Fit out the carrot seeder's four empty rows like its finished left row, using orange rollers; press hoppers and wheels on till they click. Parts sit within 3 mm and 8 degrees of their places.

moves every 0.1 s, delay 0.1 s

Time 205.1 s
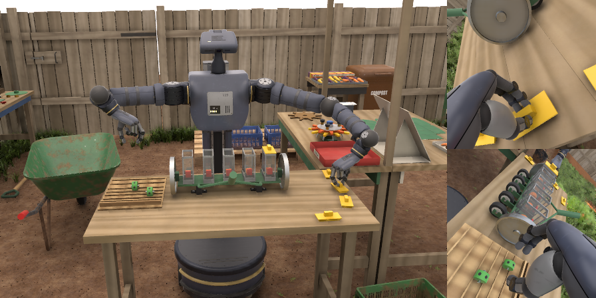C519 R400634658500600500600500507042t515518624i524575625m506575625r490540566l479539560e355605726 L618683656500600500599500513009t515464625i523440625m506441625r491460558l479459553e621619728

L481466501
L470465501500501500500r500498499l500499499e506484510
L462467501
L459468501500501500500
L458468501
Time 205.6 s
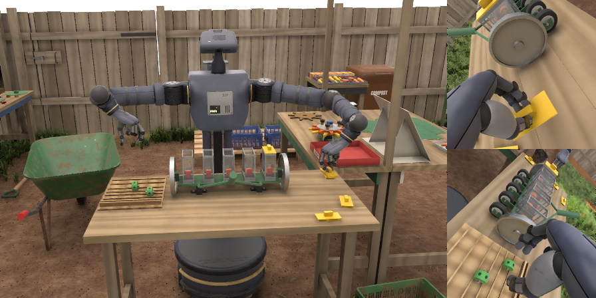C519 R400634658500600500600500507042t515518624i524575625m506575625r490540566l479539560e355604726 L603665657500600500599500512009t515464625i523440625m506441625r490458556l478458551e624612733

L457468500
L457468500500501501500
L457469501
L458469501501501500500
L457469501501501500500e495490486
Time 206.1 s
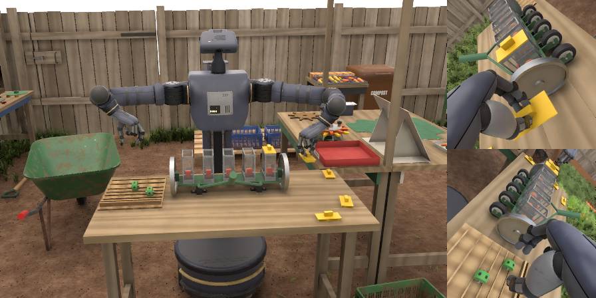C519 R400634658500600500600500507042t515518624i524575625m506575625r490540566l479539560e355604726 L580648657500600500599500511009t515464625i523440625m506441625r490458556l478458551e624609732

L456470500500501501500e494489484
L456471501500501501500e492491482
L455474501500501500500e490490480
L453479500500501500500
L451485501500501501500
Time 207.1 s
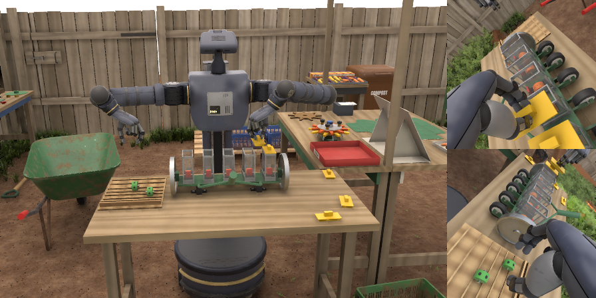C519 R400634658500600500600500507042t515518624i524575625m506575625r490540566l479539560e355605726 L528633659501600501600499507009t515464625i523440625m506441625r490458556l478458551e610601709

L482518501
L493511501
L498503500500500500500
L500500500
hold
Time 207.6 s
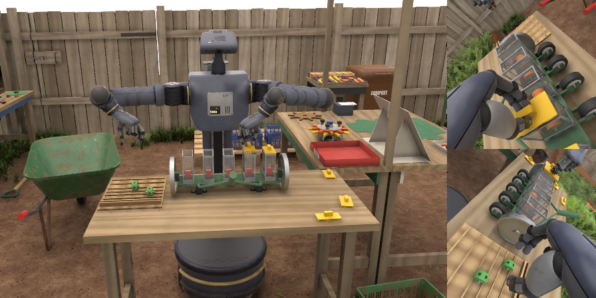C519 R400634658500600500600500507042t515518624i524575625m506575625r490540566l479539560e355605726 L521639659500600500600500506009t514464625i523440625m506440626r490458556l478458551e607603705

hold
L501500500500500501500
L501500501500501502500
L500501501
L500503500
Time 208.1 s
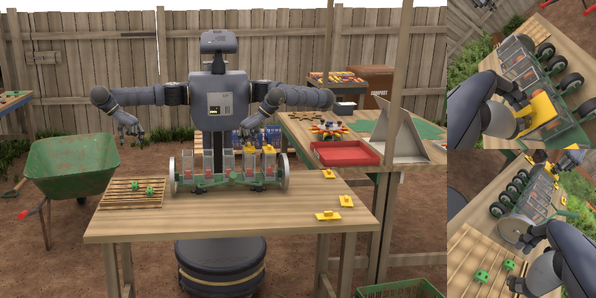C519 R400634658500600500600500507042t515518624i524575625m506575625r490540566l479539560e355605726 L521639659498600500600502505009t514464625i523440625m506440626r490458556l478458551e607604705

L500504500
L500504500
L500504500t502484494m500509496
L500505500
L500505500
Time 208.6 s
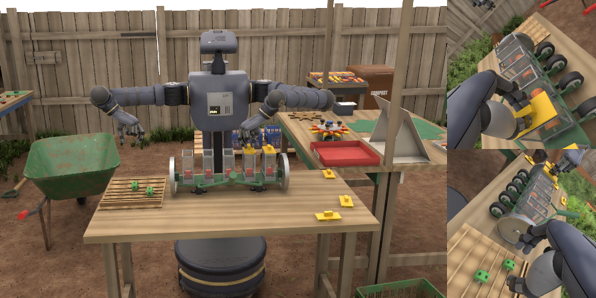C519 R400634658500600500600500507042t515518624i524575625m506575625r490540566l479539560e355605726 L521641659498600500600502505009t515464624i523440625m507440626r490458556l478458551e607605705

L500504500
hold
hold
Lt501488496i499506498m499507497
Lt500496499i500502499m500502499
L500499501t500501500i500499500m500499500
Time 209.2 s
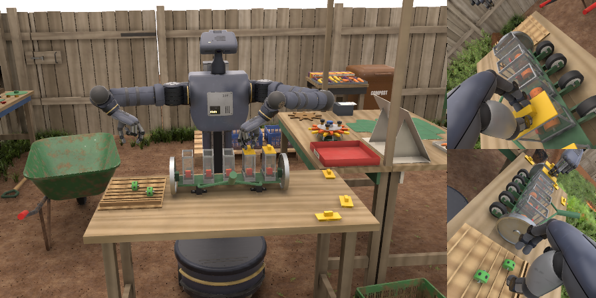C519 R400634658500600500600500507042t515518624i524575625m506575625r490540566l479539560e355605726 L521642659498600500600502505009t515464624i524440625m507440626r490458556l478458551e607606706

Lt500502500i500498500m500498500
Lt500503500i500496500m500497500
L500499500t500504500i500496500m500496500
L500492500t500511500i500490500m500490500r500500503l501502502
L501484500i500493500r500501504l500501503
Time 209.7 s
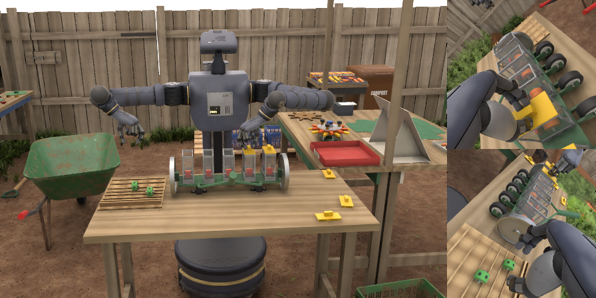C519 R400634658500600500600500507042t515518624i524575625m506575625r490540566l479539560e355605726 L521642659498600500600502505017t515468625i524436625m507437626r490458556l478458551e607606706

L506477502i500495500r500500505l501502506
L514474506r500501504l500501504
L528483511500501500500r500500503
L539495515r500500502l500500502e522498529
L546504518500501500500r500500502
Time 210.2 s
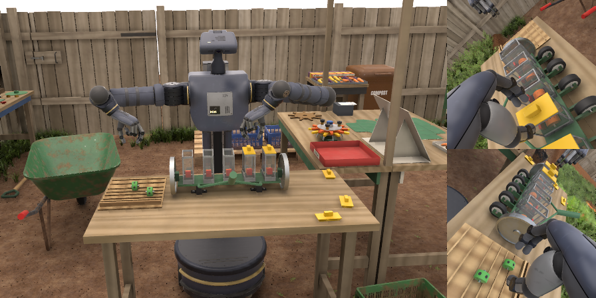C519 R399634658500600500600500507042t515518624i524575625m506575625r490540566l479539560e355605726 L528632661498600500600502505035t515478625i524429625m507428626r490459562l478460557e611603710

L549508519l500500502
L548512519500501499500r500501502
L546515518501502499500
L546519518l501500501
L546521517
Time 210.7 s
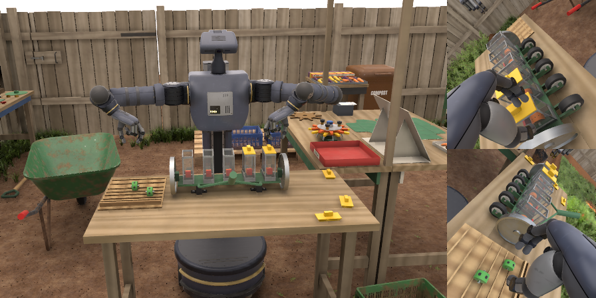C519 R400634658500600500600500507042t515518624i524575625m506575625r490540566l479539560e355605726 L556638672499600500600501502035t515478625i524429625m507428626r490459565l478461559e625607735

L545523517500501499500
L544523517500502499500
L544523518
L544523518
L545523517500501500500
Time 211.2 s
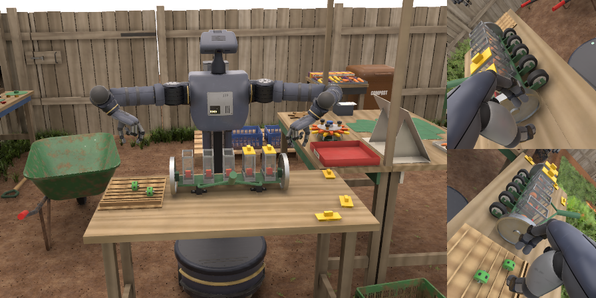C519 R400634658500600500600500507042t515518624i524575625m506575625r490540566l479539560e355605726 L581650681499600500600501500035t515478625i524429625m507428626r490459566l479461560e629607754

L545523517500502499500
L544523517
L543523517501501499500
L542524517
L539524515500501500500
